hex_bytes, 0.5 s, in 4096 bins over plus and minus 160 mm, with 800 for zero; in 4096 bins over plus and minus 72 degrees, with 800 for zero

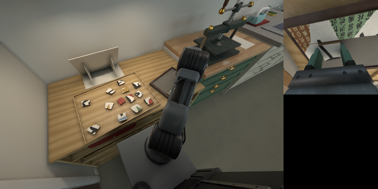R 304 622 612, 0 100 0, -73 0 -69, 52. Base. Head -27 54. Camera 666, 0 81 59, 100 0 0

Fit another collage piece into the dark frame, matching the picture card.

8257DD8128017FB8027A3800800800800800
